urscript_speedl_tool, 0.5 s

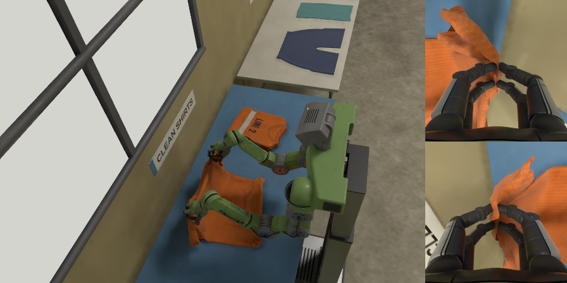R -214 1631 1275, -56 81 18, 71 59 -39, 0, tips 18 -10 144, 18 5 142, -18 8 143, -18 -8 143. L -336 1631 906, -56 80 19, -80 -59 12, 0, tips 19 9 143, 18 -6 142, -18 -9 143, -18 7 144. Base. Camera 2710, -10 76 64, 99 13 0

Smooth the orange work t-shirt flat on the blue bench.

speedl(in_tool([-0.009, -0.074, -0.185, 0.37, -0.05, 0.00]), a=5) # right
rq_move(255) # right
set_thumb([0.000, 0.000, 0.000]) # right
set_index([0.000, 0.000, 0.000]) # right
set_middle([0.000, 0.000, 0.000]) # right
set_ring([0.000, 0.000, 0.000]) # right
speedl(in_tool([-0.010, 0.076, -0.185, -0.37, -0.05, 0.00]), a=5) # left
rq_move(255) # left
set_thumb([0.000, 0.000, 0.000]) # left
set_index([0.000, 0.000, 0.000]) # left
set_middle([0.000, 0.000, 0.000]) # left
set_ring([0.000, 0.000, 0.000]) # left
set_base([0.000, 0.000, 0.000])
